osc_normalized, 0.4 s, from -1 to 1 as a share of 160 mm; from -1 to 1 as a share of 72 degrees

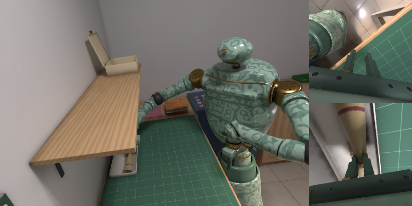R 561 -440 824, 19 -15 -97, -74 62 -24, 13. L 323 116 871, 6 -1 -100, 100 -6 6, 26. Base. Camera 1013 433 1606, -57 -70 -43, -72 68 -13

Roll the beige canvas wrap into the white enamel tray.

[-0.006, -0.009, -0.048, 0.027, 0.036, 0.000, 0.80, 0.000, 0.000, 0.000, 0.000, 0.000, 0.000, 0.53, 0.000, 0.000, 0.000]
